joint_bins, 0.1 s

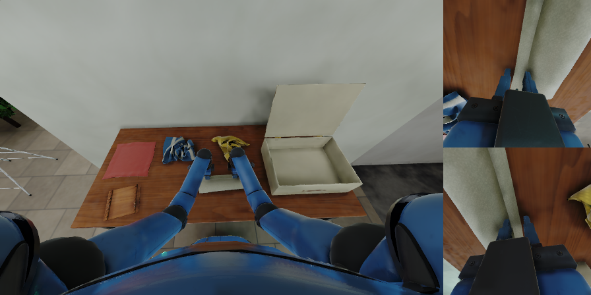R joints -14 17 73 0 -90 -76, 524 -103 24, 0 0 -100, 100 0 0, 29. L joints -19 18 71 0 -89 -71, 522 67 23, 0 0 -100, -100 0 0, 28. Torso joints 756. Base. Camera 104 -3 874, 60 -2 -80, -4 -100 0

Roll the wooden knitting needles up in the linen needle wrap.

128 127 128 128 129 128 77 128 127 128 128 129 128 77 128 128 128 128
